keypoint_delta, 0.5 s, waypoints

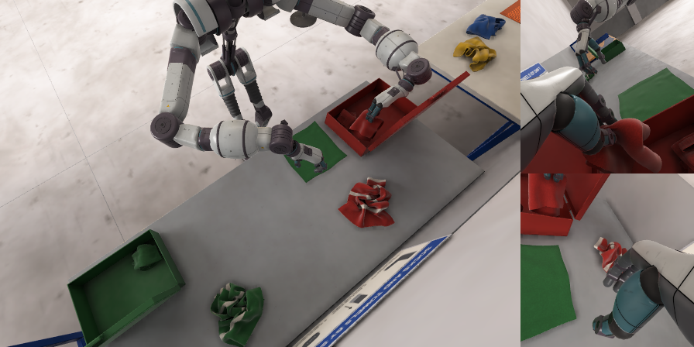R 138 974 489, 0 100 0, 99 0 -16, 56, tips 21 20 154, 30 96 154, 6 96 154. L 453 975 733, -26 95 -20, 76 32 57, 3, tips 19 -41 153, 32 -63 155, 6 -66 154. Base. Camera 1988, -6 90 42, 100 7 0

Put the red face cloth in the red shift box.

R500500500t500500500i500500501m500500501 L505583501467486479475484486t506465487i496523489m501511495 B500500500
